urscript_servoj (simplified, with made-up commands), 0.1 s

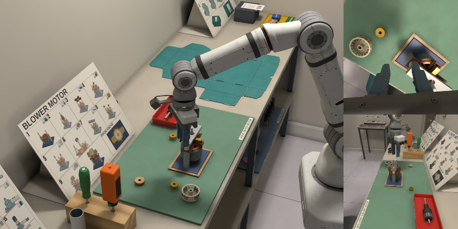R joints -13 19 95 -1 66 -14, 568 115 156, 0 -1 -100, 46 -89 1, 36. Torso joints 344. Camera 421 1345 1067, 12 -82 -55, -99 -14 0
servoj([-0.2269, 0.3385, 1.6596, -0.0089, 1.1444, -0.2518])
rq_move(173)
set_torso([0.344])

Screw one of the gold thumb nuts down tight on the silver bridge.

servoj([-0.2900, 0.4097, 1.6387, -0.0033, 1.0918, 0.1880])
